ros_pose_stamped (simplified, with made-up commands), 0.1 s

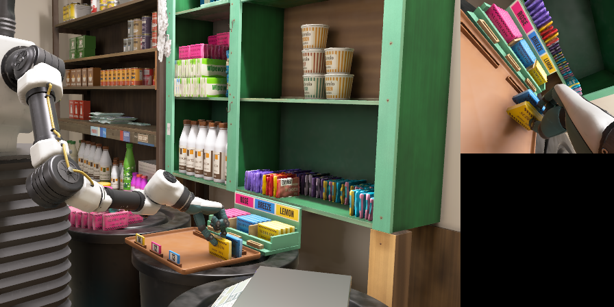R 400 -484 695, 16 -40 -90, 94 -21 26, 6, tips 15 32 124, 16 61 126, 7 44 73, -10 40 65, -22 39 59. Base. Camera -635 -1417 1087, 75 65 -11, 66 -75 2
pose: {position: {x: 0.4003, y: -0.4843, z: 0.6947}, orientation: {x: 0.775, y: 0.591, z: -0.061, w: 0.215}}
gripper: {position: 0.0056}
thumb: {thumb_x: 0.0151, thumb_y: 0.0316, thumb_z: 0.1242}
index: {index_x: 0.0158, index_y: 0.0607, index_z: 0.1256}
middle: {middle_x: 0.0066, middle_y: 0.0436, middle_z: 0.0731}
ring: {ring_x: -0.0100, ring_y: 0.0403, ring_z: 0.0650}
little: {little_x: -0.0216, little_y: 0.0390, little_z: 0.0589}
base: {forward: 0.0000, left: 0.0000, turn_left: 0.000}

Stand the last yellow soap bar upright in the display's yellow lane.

pose: {position: {x: 0.4006, y: -0.4846, z: 0.6981}, orientation: {x: 0.776, y: 0.590, z: -0.062, w: 0.215}}
gripper: {position: 0.0000}
thumb: {thumb_x: 0.0161, thumb_y: 0.0450, thumb_z: 0.1202}
index: {index_x: 0.0173, index_y: 0.0472, index_z: 0.1210}
middle: {middle_x: 0.0066, middle_y: 0.0432, middle_z: 0.0707}
ring: {ring_x: -0.0100, ring_y: 0.0403, ring_z: 0.0622}
little: {little_x: -0.0205, little_y: 0.0389, little_z: 0.0565}
base: {forward: 0.0001, left: 0.0001, turn_left: 0.000}
